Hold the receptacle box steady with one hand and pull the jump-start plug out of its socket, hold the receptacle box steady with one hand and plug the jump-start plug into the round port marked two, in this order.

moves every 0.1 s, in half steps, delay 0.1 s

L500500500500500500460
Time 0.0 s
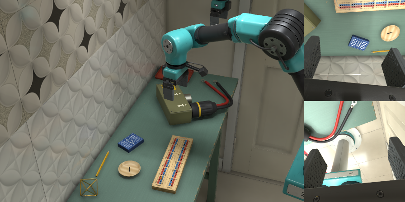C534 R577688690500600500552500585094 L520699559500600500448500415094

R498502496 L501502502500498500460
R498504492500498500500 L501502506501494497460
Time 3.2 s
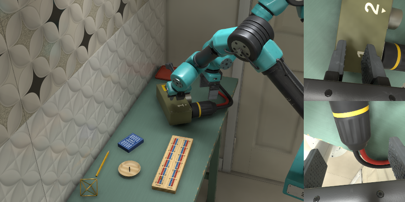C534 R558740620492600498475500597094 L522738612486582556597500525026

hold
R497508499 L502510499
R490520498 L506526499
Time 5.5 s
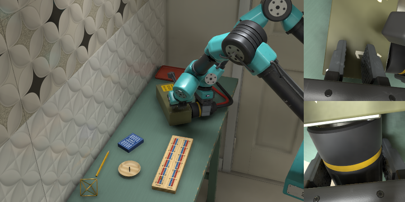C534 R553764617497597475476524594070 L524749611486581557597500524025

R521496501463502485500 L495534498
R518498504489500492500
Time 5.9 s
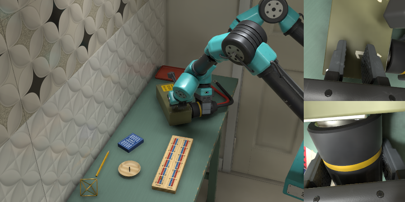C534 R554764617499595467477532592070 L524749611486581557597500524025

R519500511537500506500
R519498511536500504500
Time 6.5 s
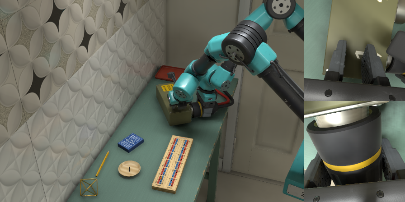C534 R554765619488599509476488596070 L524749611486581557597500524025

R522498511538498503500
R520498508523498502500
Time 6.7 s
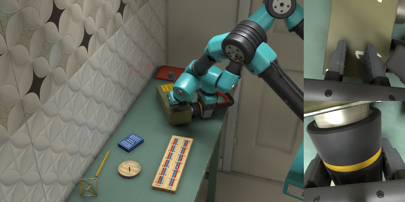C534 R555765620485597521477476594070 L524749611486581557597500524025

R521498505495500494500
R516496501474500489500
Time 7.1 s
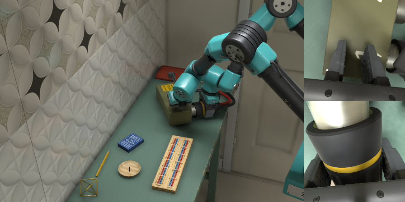C534 R558765620491600503475495597070 L524749611486581556597500524025

R504494498469500491500
R504494498468502490500
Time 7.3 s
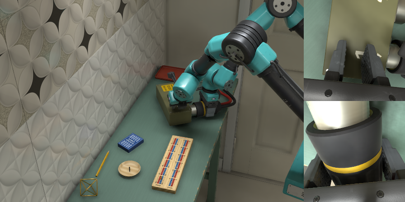C534 R558765619493600494475505597070 L524749611486581556597500524025

R501494497465502489500
R501494497463502490500
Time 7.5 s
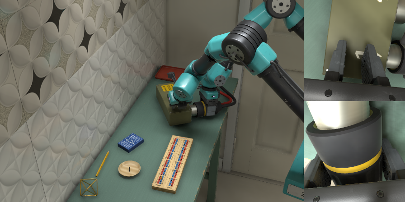C534 R559765619498597478476521595070 L524749611486581557597500524025

R501494497461502491500
R501494497463502490500
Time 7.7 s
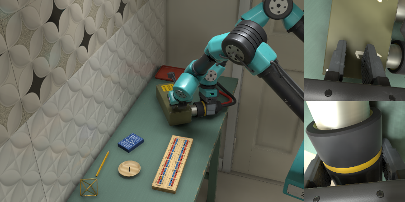C534 R559765618501594465477535591070 L524749611486581557597500524025

R499494498474502493500
hold
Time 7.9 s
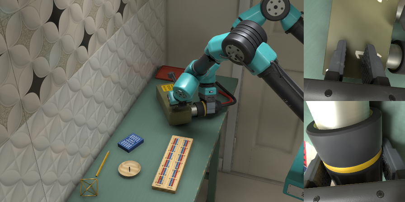C534 R559764618503591458477541588070 L524749611486581557597500524025

hold
hold
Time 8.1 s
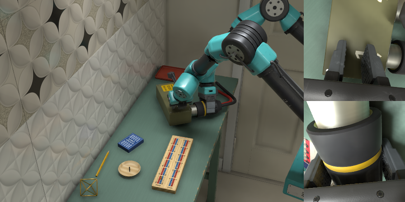C534 R559764618503591458477542588070 L524749611486581556597500524025

R502498504513502504500
R504500507530502510500
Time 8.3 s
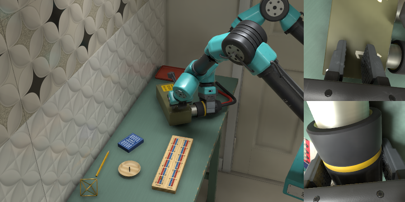C534 R559764618502593462477537590070 L524749611486581557597500524025

R508498507535502511500
R512498510534502510500
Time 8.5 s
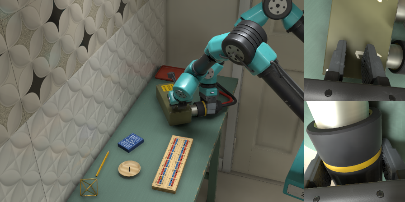C534 R560765619497598478476521595070 L524749611486581556597500524025

R511496508531500509500
R510496506530500507500
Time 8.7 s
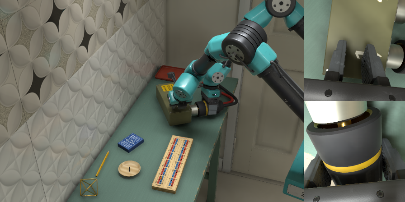C534 R562765620494599490475508597070 L524749611486581556597500524025

R508496507523500506500
R503496510511500503500
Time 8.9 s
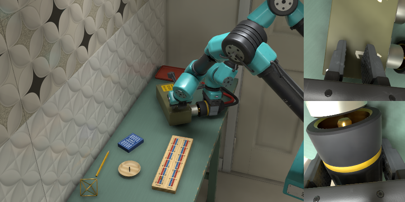C534 R562765621492600497475501597070 L524749611486581556597500524025

R497496520 L497522499499502498540
R491496531 L500502500500502496540
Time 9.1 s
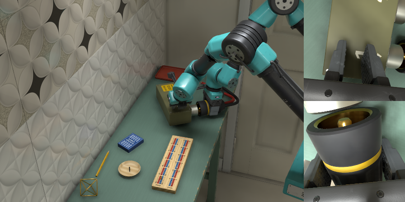C534 R562765623491600498476500597070 L524749611487581557597499524029

R490496541 L494488510500500491540
R488496547 L482482531501498488540
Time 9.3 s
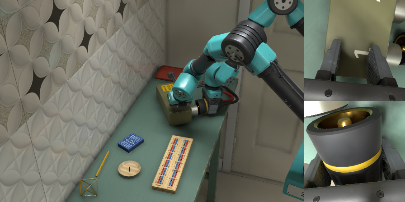C534 R560765628492600497476500597070 L523748612490582557597495524053

R486494548 L474488554503500487500
R488494547 L466494569504500487500
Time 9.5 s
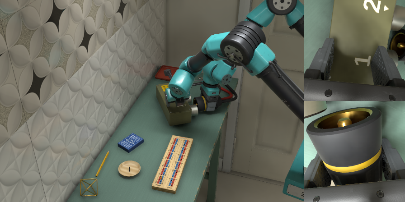C534 R559765632492600497476501597070 L521747617493582557597491524066

R490494541 L468498573504500487500
R490496537 L478506563503500487500
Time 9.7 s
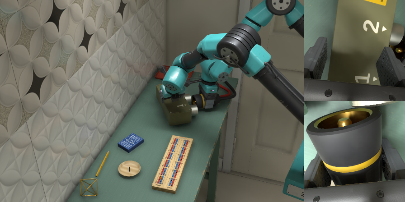C534 R558765637492600497476501597070 L517747625497581558596486524079

R492496529 L491514545503500492500
R494496523 L502520526502500495500
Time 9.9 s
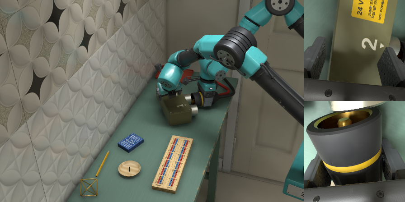C534 R557765641492600497476501597070 L516749631501581559596482524079

R495494516 L508518512
R497494511 L507520505
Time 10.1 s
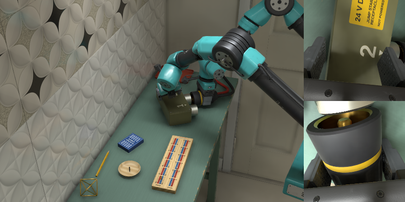C534 R556765642492600497476500597070 L517751632501581559595481523079

R500496504 L504512503
hold
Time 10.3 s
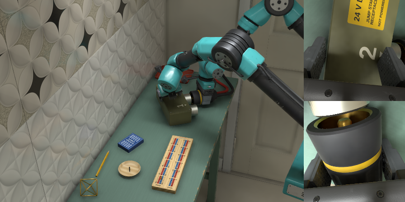C534 R556765643492600497476500597070 L517751632502580559595481523079

R501496502
L502506499
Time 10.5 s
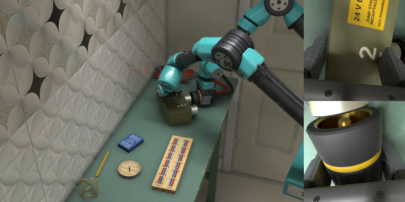C534 R557765643492600498476500597070 L517751632502580559595481523079

hold
hold
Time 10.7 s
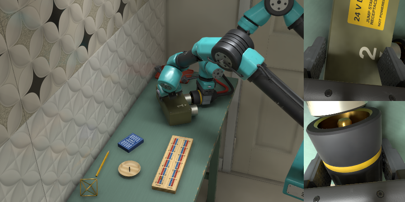C534 R557765643492600498476500597070 L517751632502580560595481523079

R494494496 L502512499
R487494496 L502516499
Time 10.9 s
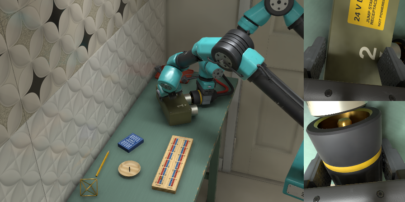C534 R556765642492600498476500597070 L517751632502580560595480523080

R485496497 L502520499
R485496497 L503524501
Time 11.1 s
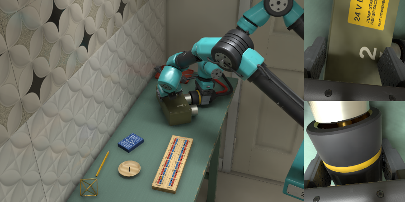C534 R554765642492600498476500597070 L517751632502580560595480524080

R484496495 L503524501
R482496496
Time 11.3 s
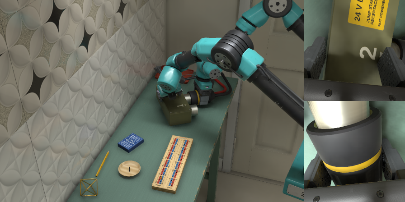C534 R552765642492600498476500597070 L517752632503580560595479523080

R482496496 L503524501
R484496495
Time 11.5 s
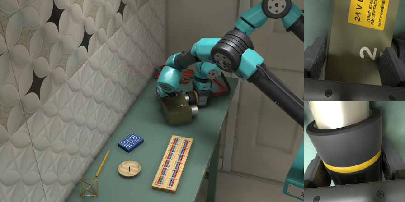C534 R551765641492600497476500597070 L517752632503580560595479523080

R485496497
hold
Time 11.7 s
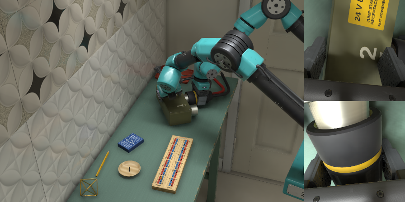C534 R550765641492600497476500597070 L517752632503580560595479523080

hold
hold
R484498495486500498500 L511524503
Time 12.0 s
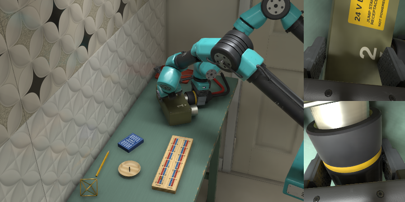C534 R550765641492600497476500597070 L517752632503580560595478523080

R478498491470500498500 L516524505
R478498491461500495500
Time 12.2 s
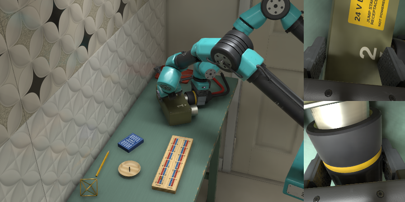C534 R550765640494599486475512596070 L517751632502580560595479524080

R478496491462502492500 L516526505
R478496491462502492500
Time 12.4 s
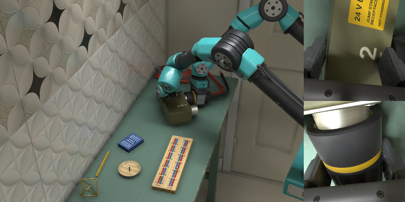C534 R550765640497597476475522594070 L517751632502580560595480524080

R478496491466502495500
R478498493492504502500
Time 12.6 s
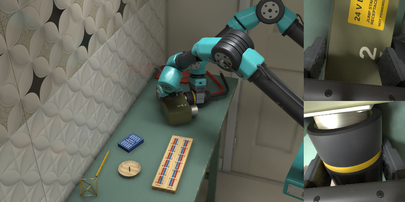C534 R549765639501592461476538589070 L517751632502580560595480524080

R479500498520504508500
R478500500535504511500
